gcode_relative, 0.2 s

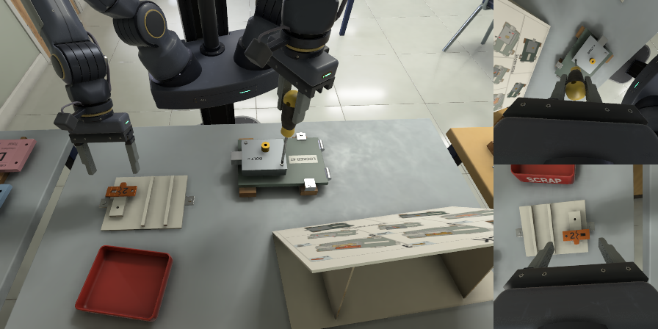R 449 -323 82, 40 -10 -91, -26 -97 0, 88. L 536 49 233, 1 -3 -100, -95 -31 0, 33. Base. Camera 870 -126 582, -56 15 -82, 28 96 -2

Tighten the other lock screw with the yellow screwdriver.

T2 G91 G1 X1.7 Y0.3 Z-0.2 A-0.2 B0.4 C-24.6 S23.6
